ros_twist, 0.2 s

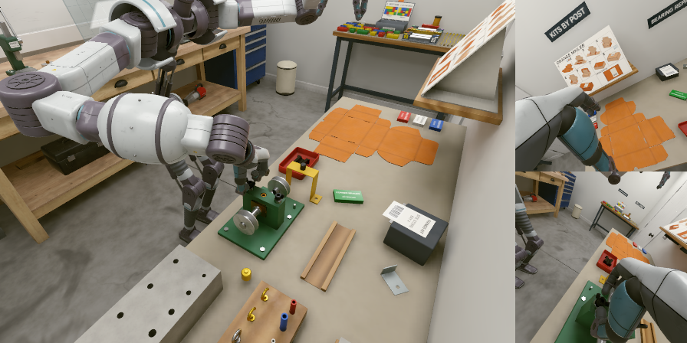R 609 -463 119, 0 0 -100, 15 99 0, 16, tips 24 33 133, 26 83 135, 9 54 92. L 659 164 462, 0 0 -100, -100 0 0, 119, tips 22 14 152, 30 -130 154, 6 -130 154. Base. Camera 875 -1007 656, -32 71 -63, 91 42 0

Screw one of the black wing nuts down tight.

right_twist: {linear: {x: 0.000, y: 0.000, z: 0.079}, angular: {x: 0.00, y: 0.00, z: 0.00}}
right_gripper: {position: 0.016}
right_thumb: {thumb_x: 0.000, thumb_y: 0.000, thumb_z: 0.000}
right_index: {index_x: 0.000, index_y: 0.000, index_z: 0.000}
right_middle: {middle_x: 0.000, middle_y: 0.000, middle_z: 0.000}
left_twist: {linear: {x: 0.000, y: 0.000, z: 0.000}, angular: {x: 0.00, y: 0.00, z: 0.00}}
left_gripper: {position: 0.119}
left_thumb: {thumb_x: 0.000, thumb_y: 0.000, thumb_z: 0.000}
left_index: {index_x: 0.000, index_y: 0.000, index_z: 0.000}
left_middle: {middle_x: 0.000, middle_y: 0.000, middle_z: 0.000}
cmd_vel: {linear: {x: 0.000, y: 0.000}, angular: {z: 0.00}}
